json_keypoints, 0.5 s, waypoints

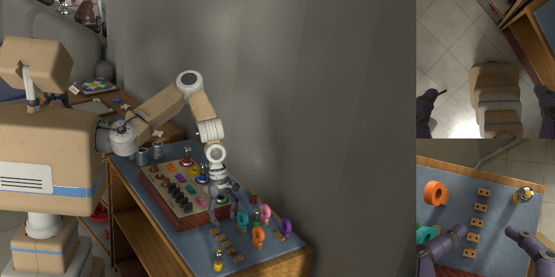R -12 -628 144, -22 -21 -95, -69 72 0, 52, tips 0 -34 146, 0 34 147. L 404 69 255, 0 0 -100, 0 -100 0, 126, tips 0 75 146, 0 -74 147. Base. Camera -1255 -582 1079, 89 2 -46, 5 -100 6
{"right": {"points": [14.3, -602.5, 257.9, 12.8, -653.9, 143.8, -36.5, -602.2, 143.5], "thumb": [0.0, -34.0, 145.8], "index": [0.0, 34.1, 146.6]}, "left": {"points": [404.0, 69.2, 374.6, 403.7, -3.7, 254.6, 403.7, 142.4, 254.7], "thumb": [0.0, 74.6, 146.0], "index": [0.0, -74.0, 146.6]}, "base": [0.0, 0.0, 0.000]}

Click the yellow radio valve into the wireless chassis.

{"right": {"points": [-91.9, -603.5, 231.6, -94.1, -646.9, 114.2, -131.7, -586.2, 114.2], "thumb": [0.0, -34.2, 145.9], "index": [0.0, 34.4, 146.6]}, "left": {"points": [403.5, 69.1, 374.7, 403.3, -3.7, 254.6, 403.3, 142.4, 254.9]}, "base": [-0.2, -0.1, 0.000]}
